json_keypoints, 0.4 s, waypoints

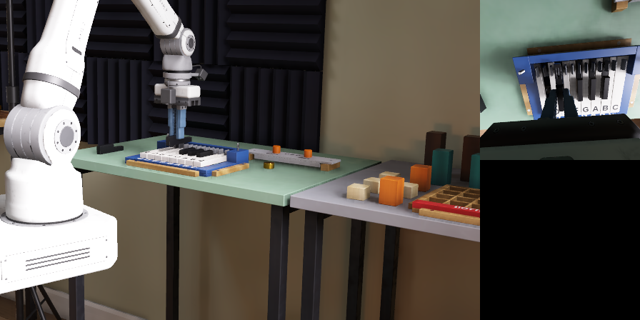R 498 166 851, -1 -1 -100, 25 -97 0, 11. Base. Camera -552 -1255 1119, 65 73 -18, 75 -66 3
{"arm": {"points": [498.8, 166.2, 971.0, 494.2, 180.5, 851.0, 501.9, 150.5, 851.1]}, "base": [0.0, 0.0, 0.000]}

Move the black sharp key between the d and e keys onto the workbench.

{"arm": {"points": [515.4, 220.8, 996.9, 511.2, 233.6, 876.8, 518.1, 206.5, 877.0]}}
